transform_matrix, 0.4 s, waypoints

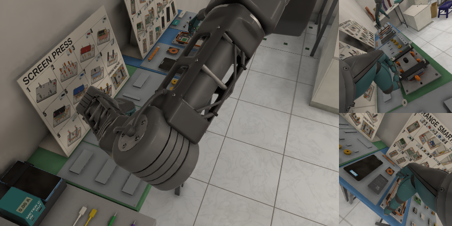R 158 -339 91, 0 0 -100, 100 0 0, 96, tips 15 -12 123, 21 106 124, 4 106 125, -13 107 122. L 330 199 64, 1 0 -100, 18 98 0, 4, tips 18 -32 107, 18 -59 109, 6 -44 67, -10 -41 59. Base. Camera 83 781 801, 13 -67 -73, -98 -21 2
right matrix: 0.000 1.000 -0.003 0.158 1.000 0.000 0.003 -0.339 0.003 -0.003 -1.000 0.091; gripper: 0.096; thumb: 0.015 -0.012 0.123; index: 0.021 0.106 0.124; middle: 0.004 0.106 0.125; ring: -0.013 0.107 0.122
left matrix: -0.983 0.185 0.005 0.330 0.185 0.983 -0.003 0.199 -0.006 -0.002 -1.000 0.064; gripper: 0.004; thumb: 0.018 -0.032 0.107; index: 0.018 -0.059 0.109; middle: 0.006 -0.044 0.067; ring: -0.010 -0.041 0.059
base: 0.000 0.000 0.000

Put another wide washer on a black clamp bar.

right matrix: 0.000 1.000 -0.003 0.158 1.000 0.000 0.002 -0.339 0.002 -0.003 -1.000 0.091
left matrix: -0.983 0.186 0.002 0.331 0.186 0.983 -0.004 0.198 -0.003 -0.003 -1.000 0.058; gripper: 0.001; thumb: 0.018 -0.034 0.105; index: 0.019 -0.054 0.106
